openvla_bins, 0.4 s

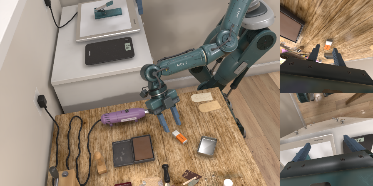R -3 -409 1426, 12 74 66, 12 65 -75, 110. L 117 117 1098, 38 90 23, 82 -44 36, 43. Camera 1628, -12 -74 -66

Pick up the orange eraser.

128 128 128 128 128 128 255 136 142 139 128 123 125 88
